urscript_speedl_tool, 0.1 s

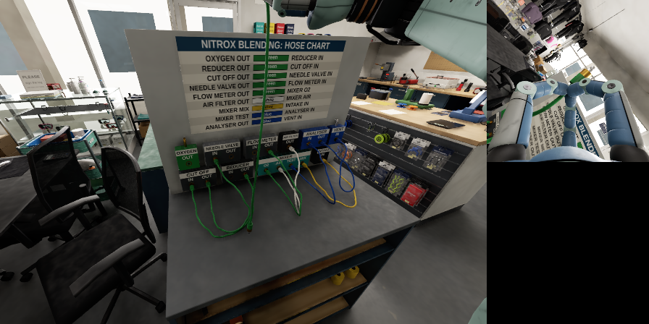R 30 -99 408, -95 -16 25, 30 -51 81, 0, tips 0 -7 134, 7 3 128, -4 8 134. Base. Head -17 32. Camera 562, 0 53 85, 100 0 0

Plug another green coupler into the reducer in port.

speedl(in_tool([0.000, 0.000, 0.000, 0.00, 0.00, 0.00]), a=5)
rq_move(230)
set_thumb([0.000, 0.000, 0.000])
set_index([0.000, 0.000, 0.000])
set_middle([0.000, 0.000, 0.000])
set_base([-0.001, 0.044, 0.00])
set_head([0.00, 0.00])
